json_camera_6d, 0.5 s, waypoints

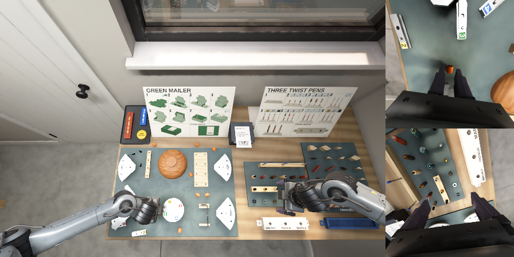R 359 280 732, 0 36 93, -17 92 -36, 94. L -170 368 826, 0 36 93, 12 -93 36, 24. Base. Head 0 69. Camera 1813, 0 -36 -93
{"right": {"position": [0.359, 0.280, 0.732], "rotation": [0.985, 0.161, -0.063, -0.173, 0.918, -0.356], "gripper": 0.094}, "left": {"position": [-0.170, 0.368, 0.826], "rotation": [-0.993, -0.109, 0.042, 0.117, -0.927, 0.357], "gripper": 0.024}, "base": [0.000, 0.000, 0.000], "head": [0.001, 1.200]}

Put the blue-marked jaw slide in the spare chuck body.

{"right": {"position": [0.359, 0.280, 0.732], "rotation": [0.985, 0.161, -0.063, -0.173, 0.918, -0.356], "gripper": 0.094}, "left": {"position": [-0.169, 0.379, 0.854], "rotation": [-0.993, -0.109, 0.042, 0.117, -0.927, 0.358], "gripper": 0.024}, "base": [0.000, 0.000, 0.000], "head": [0.001, 1.200]}
